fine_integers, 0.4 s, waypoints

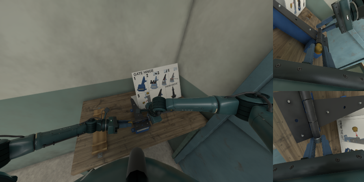R 459 -82 71, 33 9 -94, 89 31 34, 18. L 416 47 70, 20 -95 -22, -84 -28 46, 22. Base. Camera 114 0 573, 77 0 -64, 0 -100 0
45900,-8167,7128,16810,23519,3911,1792,41564,4715,6968,17127,-7941,9079,2232,0,0,0

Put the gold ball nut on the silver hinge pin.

45898,-7751,7128,16803,23696,4033,36,41365,4514,6968,16896,-9870,10875,40,18,11,-2
